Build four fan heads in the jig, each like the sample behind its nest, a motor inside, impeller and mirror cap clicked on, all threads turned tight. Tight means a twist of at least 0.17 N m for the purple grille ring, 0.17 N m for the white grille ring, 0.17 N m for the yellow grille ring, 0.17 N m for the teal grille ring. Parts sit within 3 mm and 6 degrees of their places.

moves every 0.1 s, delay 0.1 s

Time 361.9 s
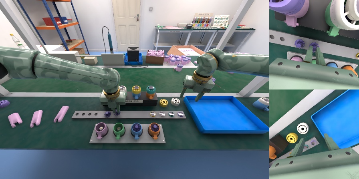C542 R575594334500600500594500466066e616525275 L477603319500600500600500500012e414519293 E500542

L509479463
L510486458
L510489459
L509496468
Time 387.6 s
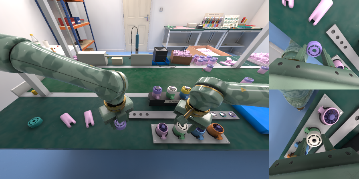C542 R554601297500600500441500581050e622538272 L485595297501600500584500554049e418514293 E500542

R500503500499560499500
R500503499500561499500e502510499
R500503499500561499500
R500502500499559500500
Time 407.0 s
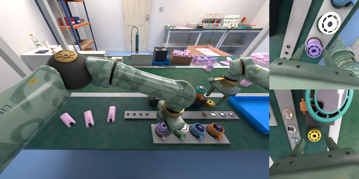C542 R619604340499600500483500598066e624549268 L534603297500600500543500410059e464527296 E500542

L499500499500440500500
L500499499500440500500
L500499499500441500500e505486494
L500499500500441500500e503496498
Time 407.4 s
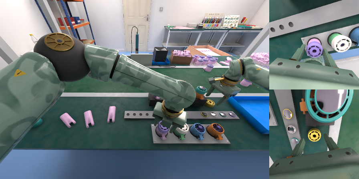C542 R619604340499600500483500598066e624549268 L534603297500600500599500484059e466520293 E500542

L500500500500440500500e499502501
L500500500500440500500e501498499
L499499499500441500500
L499499499500441501500
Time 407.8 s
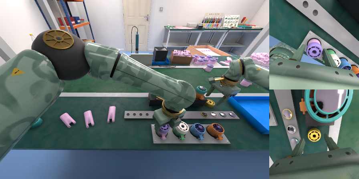C542 R619604340499600500483500598066e624549268 L534603297500600500583499556059e468518292 E500542

L500499499500444501500
L500500500500464500500
L500499500500485500494
hold
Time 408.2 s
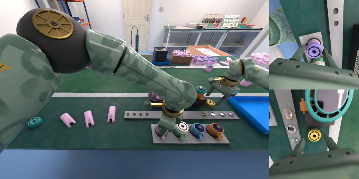C542 R619604340499600500483500598066e624549268 L533603297500600500542500591055e471512289 E500542

L500499499500501500494
hold
L499500499500500500494
hold
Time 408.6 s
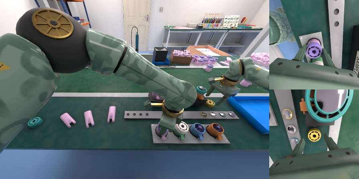C542 R619604340499600500483500598066e624549268 L534603297500600500542500591050e471512289 E500542

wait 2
L500501499
L500502499500504500500
L500503499500524499500
L500503499500546499500
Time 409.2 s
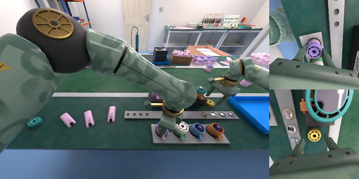C542 R619604340499600500483500598066e624549268 L534603297500600500547500588050e470514290 E500542

L500503499500558500500
L499502499500561500500
L499502499500560500500
L499502499500560500500
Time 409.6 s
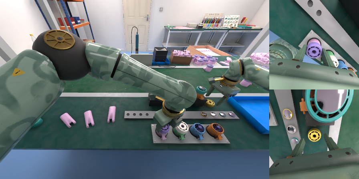C542 R619604340499600500483500598066e624549268 L534603297500600500596500527050e465523294 E500542

L499502499499561500500
L499502499499561500500
L499502499500560500500
L499502499500561500500
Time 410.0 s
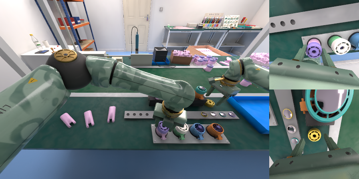C542 R619604340499600500483500598066e624549268 L534603297500600500584500445050e463532297 E500542

L499502500499560500500
L499502500499560500500
L499501500500560500500
L499501500501560500500
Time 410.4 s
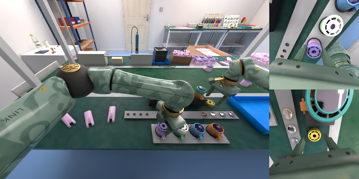C542 R619604340499600500483500598066e624549268 L534603297500600499513499401050e461541298 E500542

L499501500500561500500
L499501500500560500500
L499501500500561500500
L499501500501560500500
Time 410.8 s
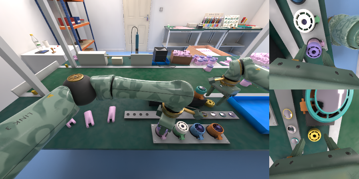C542 R619604340499600500483500598066e624549268 L534603297500600499426500433050e461549298 E500542

L499501500501561500500
L499501501501561500500
L499501501500560500500e502522496
L500500501500560500500
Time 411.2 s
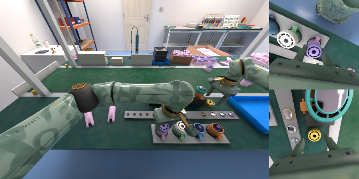C542 R619604340499600500483500598066e624549268 L533604297500600500400500502050e461557297 E500542

L500500501501561500500
L500500501501560500500
L500500501501560500500e504522492
L500500501501560499500e503517493
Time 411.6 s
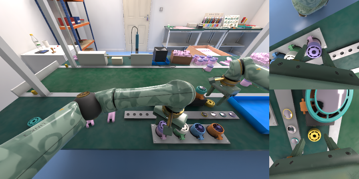C542 R619604340499600500483500598066e625549268 L534603297499600500445500583050e463565294 E500542

L500500501501560499500e501510496
L500500500501559500500e500504499
L500500500501560500500
L500500500500556500500
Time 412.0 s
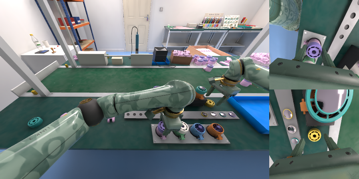C542 R619604340499600500483500598066e624549268 L533603296500600500527500596050e464568293 E500542

L500500500500536500500
L500500500501516500500
hold
hold
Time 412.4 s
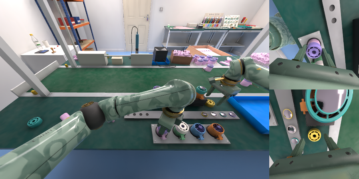C542 R619604340499600500483500598066e625549268 L534603297500600500555500584050e465570292 E500542

R500508500 L500500500500502499510
R501516500
R501520500
R500518500
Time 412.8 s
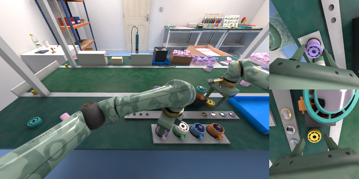C542 R619608340499600500483500598066e624551268 L534604297500600500556500583060e464570291 E500542

R499510500
hold
R500499499
hold
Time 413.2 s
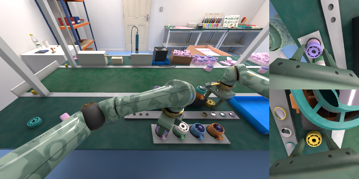C542 R619612340499600500483500598066e624552268 L534603297500600500556500583060e464571291 E500542

hold
hold
R500500500500500500494 L499498499
L499489499
R500499499500500500494 L500479500
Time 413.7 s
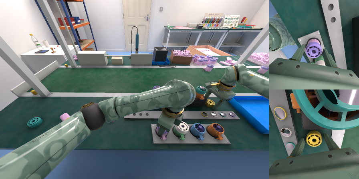C542 R619612340499600500483500598060e624552268 L533603297500600500556500583060e464569292 E500542

L499466500500499500500
R500499499500500500494 L495458499500495500500
L481462500500480500500
R499498500500500500494 L466474502500464501506
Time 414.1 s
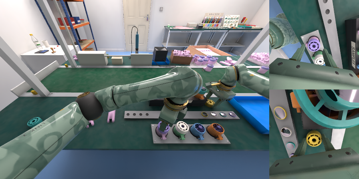C542 R619612340499600500483500598050e624552268 L532589297501600501551499586060e461554297 E500542

R499489500 L454488503499452501500
R500478500500500499500 L450498503499446500500e446479508
R500464500 L447502503499443500500e443484503
R500455500 L447503502499444500500
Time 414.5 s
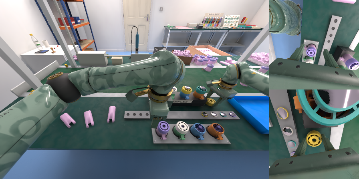C542 R619607340500600500483500598050e624549268 L514584298500600501485499599066e440544301 E500542

R500450500 L447504502500444501500
R498450499500498500500 L448504503500444501500
R490454496500487500500 L448503503499443501500
R481462492500473500500 L447503503499443500500
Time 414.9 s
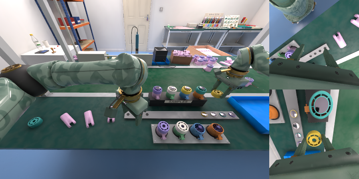C542 R619587340500600500480500598050e624540268 L492586300500600501419500558066e417536297 E500542

R471478488500459500500 L447504503499444500500
R464493485500449501500 L447504503500444501500
R461501484499445501500 L448503503500444501500
R461502484499445501500 L449503503500444501500
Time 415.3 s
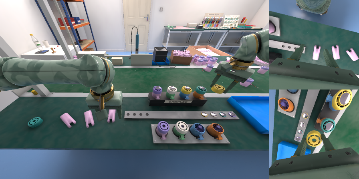C542 R606579335501600501427500568050e626536266 L471587301500600500402500481066e397531287 E500542

R460503484500444501500 L449503503499444500500
R460503483500443501500 L448503503499444500500
R461502484500444501500 L449503503500445501500
R461502484499445501500 L449503502500445501500
